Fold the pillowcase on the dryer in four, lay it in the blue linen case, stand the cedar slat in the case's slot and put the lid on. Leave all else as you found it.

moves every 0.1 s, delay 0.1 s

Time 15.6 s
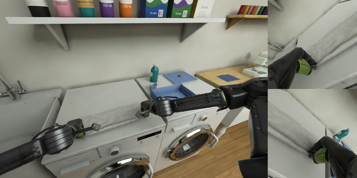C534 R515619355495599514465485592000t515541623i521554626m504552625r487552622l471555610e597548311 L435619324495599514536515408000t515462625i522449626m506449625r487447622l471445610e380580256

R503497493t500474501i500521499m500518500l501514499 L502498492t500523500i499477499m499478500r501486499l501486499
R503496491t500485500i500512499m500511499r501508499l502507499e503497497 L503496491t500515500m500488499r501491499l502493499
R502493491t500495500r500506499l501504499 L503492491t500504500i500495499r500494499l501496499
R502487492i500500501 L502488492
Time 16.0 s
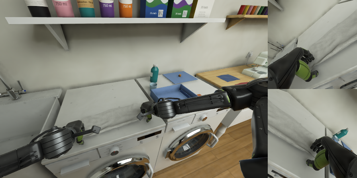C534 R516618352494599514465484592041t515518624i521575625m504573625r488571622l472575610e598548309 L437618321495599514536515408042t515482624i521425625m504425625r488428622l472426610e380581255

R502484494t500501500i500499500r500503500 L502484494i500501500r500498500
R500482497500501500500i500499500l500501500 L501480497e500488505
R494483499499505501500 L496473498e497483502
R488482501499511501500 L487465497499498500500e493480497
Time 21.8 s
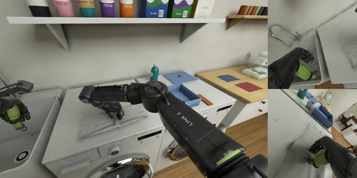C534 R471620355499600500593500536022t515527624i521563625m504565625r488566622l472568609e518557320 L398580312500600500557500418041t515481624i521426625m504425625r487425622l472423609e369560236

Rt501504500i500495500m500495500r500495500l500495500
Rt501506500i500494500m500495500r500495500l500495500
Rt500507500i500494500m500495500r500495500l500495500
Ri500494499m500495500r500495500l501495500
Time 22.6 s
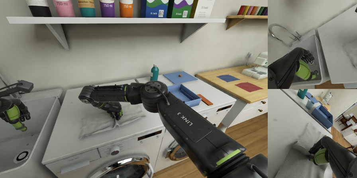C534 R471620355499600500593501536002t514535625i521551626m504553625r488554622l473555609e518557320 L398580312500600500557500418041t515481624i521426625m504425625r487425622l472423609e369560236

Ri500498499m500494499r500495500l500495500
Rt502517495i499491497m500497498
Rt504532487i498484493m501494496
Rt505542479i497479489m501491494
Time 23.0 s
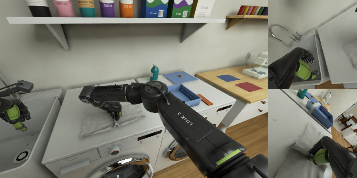C534 R471620355499600500593500535001t515534626i521549625m504550626r487547622l472549609e518557320 L398580312500600500557500418041t515481624i521426625m504425625r487425622l472423609e369560236

hold
R502504499
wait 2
R502500499
R500493499e500500499
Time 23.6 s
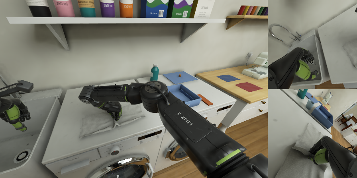C534 R471620355499600500593500536000t514537625i521551626m503551625r487547622l472549609e518557320 L398580312500600500557500418041t515481624i521426625m504425625r487425622l472423609e369560236

R496479498499500503500e501498501
R492465495497500506500e502489501
R488454493496500510500e503477500
R483446491495500513500e502469497
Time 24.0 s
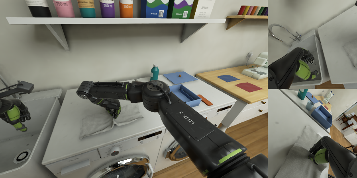C534 R469613354495600498593505536000t515537625i521551626m503551626r488547622l472549609e519555320 L398580312500600500557500418041t515481624i521426625m504425625r487425622l472423609e369560235

R484441492495500513500e501469495
R489440494495500512500e501469494
R495442497496500510500e503465491
R499445499497500508500e500466489
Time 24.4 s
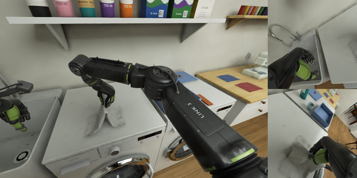C534 R462587351477597491591525534000t514537625i521551626m503551626r488547622l472549609e520541319 L398580312500600500557500418041t515481624i521426625m504425625r487425622l472423609e369560235

R501457499498500505500e498477490
R502471499499500503500
R502486500
R502496500500500501500
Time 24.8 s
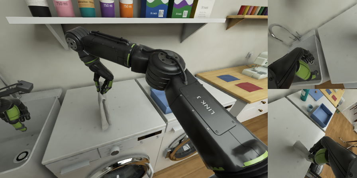C534 R461568351469594488588534533000t514537625i521551626m503551625r488547622l472549609e520530315 L398580312500600500557500418041t515481624i521426625m504425625r487425622l472423609e369560235

hold
hold
hold
R501499499
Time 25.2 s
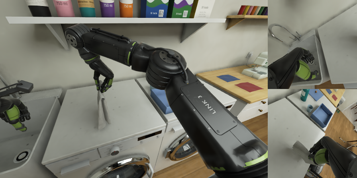C534 R461568351468594488588534533000t514537625i521551626m503551625r488547622l472549609e520530315 L398580312500600500557500418041t515481624i521426625m504425625r487425622l472423609e369560235

hold
hold
R502499499
hold
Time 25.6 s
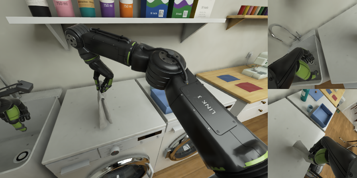C534 R461568351468594488588534533000t514537625i521551626m503551625r488547622l472549609e520530315 L398580312500600500557500418041t515481624i521426625m504425625r487425622l472423609e369560235

hold
hold
hold
hold
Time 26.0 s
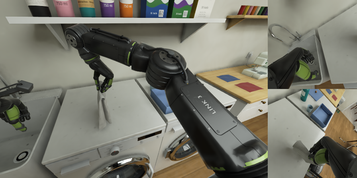C534 R461568351468594488588534533000t514537625i521551626m503551625r488547622l472549609e520530315 L398580312500600500557500418041t515481624i521426625m504425625r487425622l472423609e369560235

hold
hold
hold
hold
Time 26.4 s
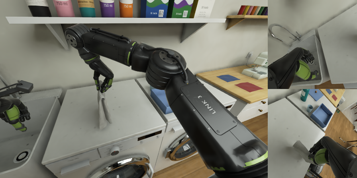C534 R461568351468594488588534533000t514537625i521551626m503551625r488547622l472549609e520530315 L398580312500600500557500418041t515481624i521426625m504425625r487425622l472423609e369560235

hold
hold
hold
hold
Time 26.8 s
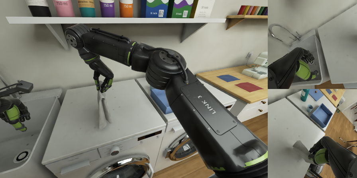C534 R461568351468594488588534533000t514537625i521551626m503551625r488547622l472549609e520530315 L398580312500600500557500418041t515481624i521426625m504425625r487425622l472423609e369560235

hold
hold
hold
hold
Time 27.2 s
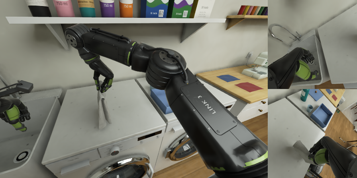C534 R461568351468594488588534533000t514537625i521551626m503551625r488547622l472549609e520530315 L398580312500600500557500418041t515481624i521426625m504425625r487425622l472423609e369560235

hold
hold
hold
R507502501500499499500e505498500
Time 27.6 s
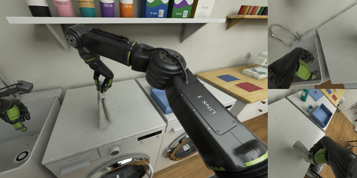C534 R461568351468594488588534533000t514537625i521551626m503551625r488547622l472549609e520530315 L398580312500600500557500418041t515481624i521426625m504425625r487425622l472423609e369560235

R514507504e511495503
R524513508501500498500e520494505
R533519512501500497500e527498508
R537523513e532504511
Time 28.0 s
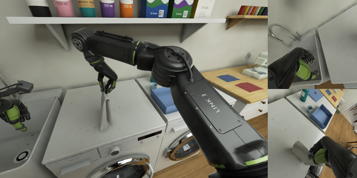C534 R466571353470595489588532534000t514537625i521551626m503551625r488547622l472549609e526528316 L398580312500600500557500418041t515481624i521426625m504425625r487425622l472423609e369560235

R538526513500500499500
R537528513
R535530513
R533532512
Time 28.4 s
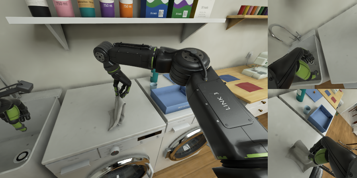C534 R482583359472595489589530534000t514537625i521551626m503551625r488547622l472549609e541531321 L398580312500600500557500418041t515481624i521426625m504425625r487425622l472423609e369560235

R532533511
R531534511
R531534511e522514503
R530532510
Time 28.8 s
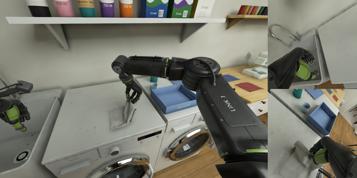C534 R495598364472595489589530534000t514537625i521551626m503551625r488547622l472549609e553539324 L398580312500600500557500418041t515481624i521426625m504425625r487425622l472423609e369560235

R527528509
R524523508
R521519507
R519516507
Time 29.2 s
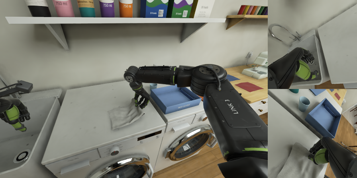C534 R507611368472595489589530534000t514537625i521551626m503551626r488547622l472549609e561544325 L398580312500600500557500418041t515481624i521426625m504425625r487425622l472423609e369560235

R518514506
R513510504
R509506502
hold
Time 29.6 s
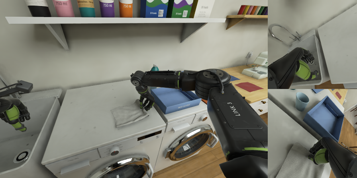C534 R514618371472595489589530534000t514537625i521551626m503551626r488547622l472549609e566548324 L398580312500600500557500418041t515481624i521426625m504425625r487425622l472423609e368560235

hold
R500499499
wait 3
R502499500t505534483i498481491m502492495r500503500l500503500
R503499500t502513494i499500499m501506499r499511501l498512502
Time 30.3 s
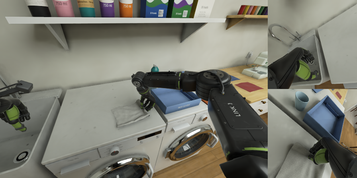C534 R515619372472595489589530534000t514537625i521551626m503551626r488547622l472549609e566548324 L398580312500600500557500418041t515481624i521426625m504425625r487425622l472423609e368560235

R505499501t501488500i500519501m500518501r499521501l498524501
R507498501t500478500i500523500m500522500r500523500l500524500
R508497502t500474501i500522499r501516499
R508495502t500486500m500511499r501509499l502508499
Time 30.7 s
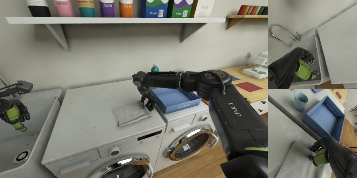C534 R517618372472595489589530534021t515530624i521565627m504567626r487566623l470570611e568548324 L398580312500600500557500418041t515481624i521426625m504425625r487425622l472423609e369560235

R508490502t500496500r500506499l501505499
R506486501501500499500m500502500
R500487499502500496500t500501500r500503500
R493490497503500492500
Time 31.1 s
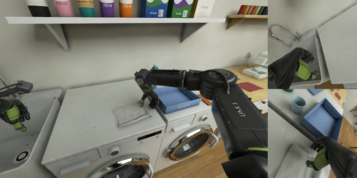C534 R520615373473596489589529535046t515516625i521577625m504577625r487576621l472579609e570547323 L398580312500600500557500418041t515481624i521426625m504425625r487425622l472423609e368560235

R486490494505500487500
R482488492507500483500
R484489493506500485500
R490492495504500490500
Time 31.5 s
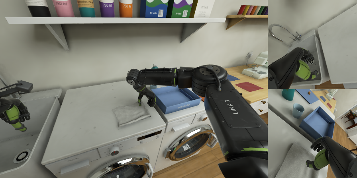C534 R515611372491599496593510536045t515517624i521577625m504577625r487577622l472579609e559544325 L398580312500600500557500418041t515481624i521426625m504425625r487425622l472423609e368560235

R496497497502500495500
hold
hold
R501499499
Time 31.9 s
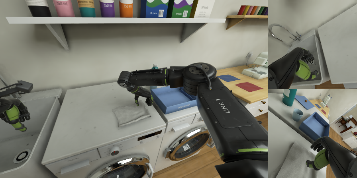C534 R513609371500600500593500536045t515517624i521577625m504577625r487577622l472579609e553543325 L398580312500600500557500418041t515481624i521426625m504425625r487425622l472423609e369560235

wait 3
R501499499
hold
hold
R501505499
R501515499
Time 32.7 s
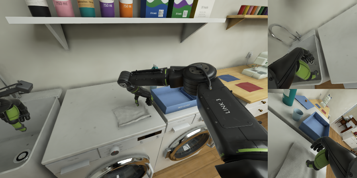C534 R513609371500600500593500536045t515517624i521577625m504577625r487577622l472579609e553543325 L398580312500600500557500418041t515481624i521426625m504425625r487425622l472423609e369560235

R501519499
R501516500
R501511500
R501508499
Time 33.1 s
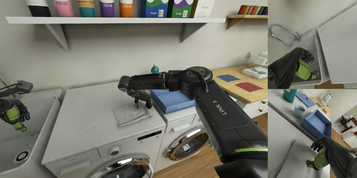C534 R512616371500600500593500536045t515517624i521577625m504577625r487577622l472579609e553547326 L398580312500600500557500418041t515481624i521426625m504425625r487425622l472423609e369560235

R501507499
R501505499
R501504499
R501504499
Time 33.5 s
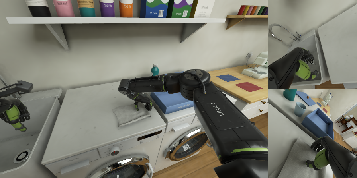C534 R512620371500600500593500536045t515517624i521577625m504577625r487577622l472579609e552549326 L398580312500600500557500418041t515481624i521426625m504425625r487425622l472423609e369560235

R501505499
hold
hold
hold
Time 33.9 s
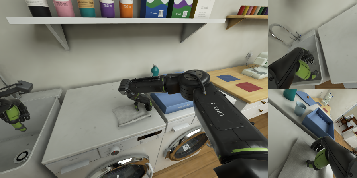C534 R512620371500600500593500536045t515517624i521577625m504577625r487577622l472579609e552549327 L398580312500600500557500418041t515481624i521426625m504425625r487425622l472423609e369560235

Rt501505500i500496500m500495500r500495500l500495500
hold
Ri500495500m500495500r500495500l500495500
Ri500496500m500495500r500495500l500495500
Ri500496500m500495500r500495500l500495500
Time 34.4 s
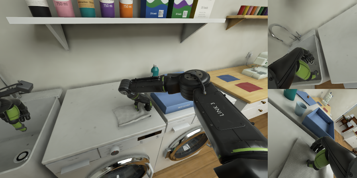C534 R512620371499600500593501536039t514518624i521573625m504572625r488573622l472575609e552549327 L398580312500600500557500418041t515481624i521426625m504425625r487425622l472423609e369560236

Rt501500500i500496500m500495500r500495500l500495500
Ri500496500m500495500r500495500l501495500
Ri500496500m500495500r500495500l501495500
Ri500496500m500495500r500495500l500495500
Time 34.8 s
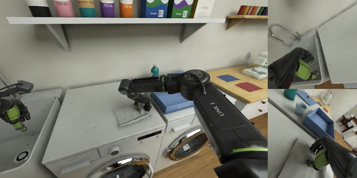C534 R512620371499600500593501536034t514518624i521568625m504566625r488567622l472569609e552549327 L398580312500600500557500418041t515481624i521426625m504425625r487425622l472423609e369560236

Ri500496500m500495500r500495500l500495500
Ri500496500m500495500r500495500l500495500
Ri500496500m500495500r500495500l500495500
Ri500496500m500495500r500494500l500495500
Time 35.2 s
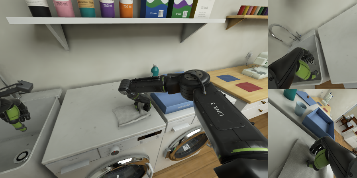C534 R512620371499600500593501536029t514518624i521564625m504560625r488561622l472562609e552549327 L398580312500600500557500418041t515481624i521426625m504425625r487425622l472423609e369560236

Ri500495500m500495500r500494500l500495500
Ri500495500m500495500r500494500l500495500
Ri500495500m500495500r500494500l500495500
Ri500495500m500495500r500494500l500495500
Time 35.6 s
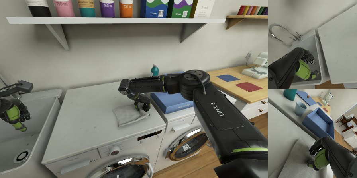C534 R512620371499600500593501536023t514518624i521558625m504554625r487554622l472556609e552549327 L398580312500600500557500418041t515481624i521426625m504425625r487425622l472423609e369560236

Ri500495500m500495500r500495499l500495500
Ri500495500m500495500l500496500
Ri500495499
Ri500495499
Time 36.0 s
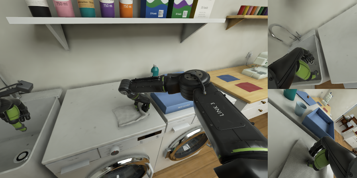C534 R512620371499600500593501536017t514518624i521552626m504548625r487548621l472550609e552549327 L398580312500600500557500418041t515481624i521426625m504425625r487425622l472423609e369560236

Rt501513499m500499499
Rt502527494i499491496m500496497
Rt504540487i499484492m501492495
Rt504537486i498482491m501491495
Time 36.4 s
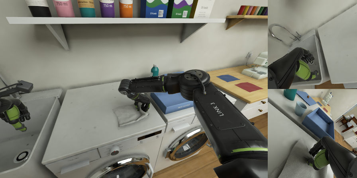C534 R512620371499600500593501536006t515525624i520547624m504546624r487547621l472549609e552549327 L398580312500600500557500418041t515481624i521426625m504425625r487425622l472423609e369560236

hold
Rt504534486i499481490
Rt504535485
Rt504536485
hold
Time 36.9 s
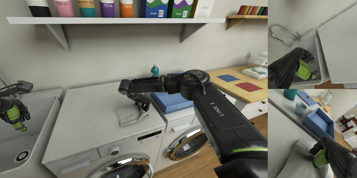C534 R512620371500600500593500536001t515530623i521547625m504546625r487547621l472549609e552549327 L398580312500600500557500418041t515481624i521426625m504425625r487425622l472423609e369560236

R502502499i498480490
R503498499
R503489500
R504476501t504536484
R505463502
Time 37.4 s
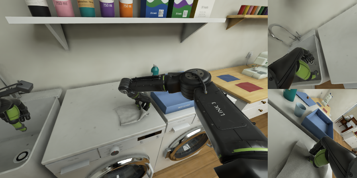C534 R513617371500600500593500536001t515530624i521547625m504546625r487547621l472549609e553548326 L398580312500600500557500418041t515481624i521426625m504425625r487425622l472423609e369560235

R507454504
R509449505e505472493
R511448507499501501500e503466490
R515449510499501503500e507471490
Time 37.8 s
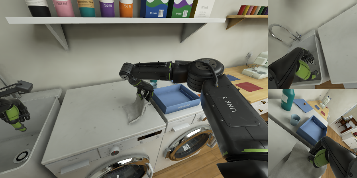C534 R516597373500600500593500536001t515530624i521547625m504546625r487547621l472549609e556539324 L398580312500600500557500418041t515481624i521426625m504425625r487425622l472423609e369560235

R519451512498502506500e512479491
R523455514498502509500e514485493
R524458515498502510500
R521466513498503509500
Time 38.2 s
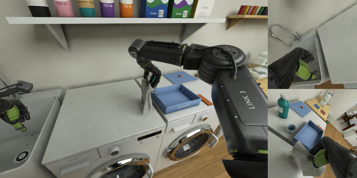C534 R524577379489599497594511534001t515530624i521547625m504546625r487547621l472549609e560528320 L398580312500600500557500418041t515481624i521426625m504425625r487425622l472423609e369560235

R515476509498502506500
R508487504499501503500
R503495501
hold
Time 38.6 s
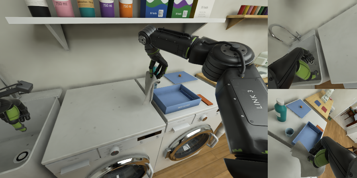C534 R529568383481598495593519531001t515530624i521547624m504546625r487547621l472549609e563526319 L398580312500600500557500418041t515481624i521426625m504425625r487425622l472423609e368560235

hold
hold
hold
hold
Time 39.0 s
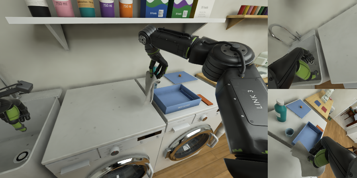C534 R529568383482598495593519531001t515530624i521547625m504546625r487547621l472549609e563526319 L398580312500600500557500418041t515481624i521426625m504425625r487425622l472423609e368560235

hold
hold
hold
hold
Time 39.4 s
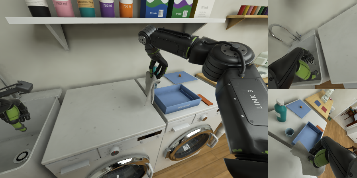C534 R529568383482598495593519531001t515530624i521547625m504546625r487547621l472549609e563526319 L398580312500600500557500418041t515481624i521426625m504425625r487425622l472423609e368560235

R501498499500500501500
hold
R501499499
hold
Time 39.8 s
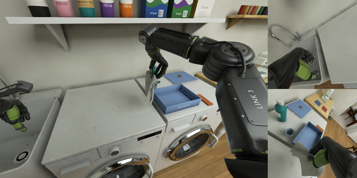C534 R529568383481598495593520531001t515530624i521547625m504546625r487547621l472549609e563526319 L398580312500600500557500418041t515481624i521426625m504425625r487425622l472423609e368560235

hold
hold
hold
hold
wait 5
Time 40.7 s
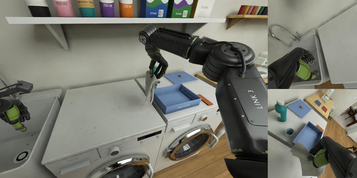C534 R529568383481598495593520531001t515530624i521547625m504546625r487547621l472549609e563526319 L398580312500600500557500418041t515481624i521426625m504425625r487425622l472423609e368560235

hold
hold
R507502500
R515505502501500500500
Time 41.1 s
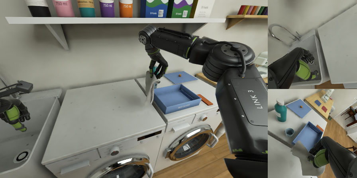C534 R529568383481598495593520531001t515530624i521547625m504546625r487547621l472549609e563526319 L398580312500600500557500418041t515481624i521426625m504425625r487425622l472423609e368560235

R526510505
R535514508501500501500
R539518510e525509495
R540520510502500501500
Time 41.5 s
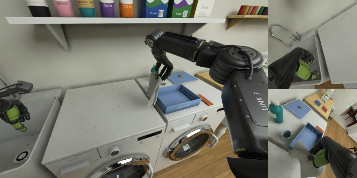C534 R539572385480598496593520531001t515530624i521547625m504546625r487547621l472549609e571529318 L398580312500600500557500418041t515481624i521426625m504425625r487425622l472423609e369560235

R538522509
R536525509501501501500
R534528510
R533530510501500500500
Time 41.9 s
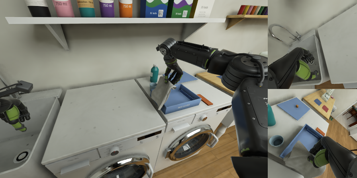C534 R555583390479598498593521531001t515530624i521547625m504546625r487547621l472549609e580535316 L398580312500600500557500418041t515481624i521426625m504425625r487425622l472423609e368560235

R532530510
R530530509501500500500e509513498
R527530508e506512499
R523530507
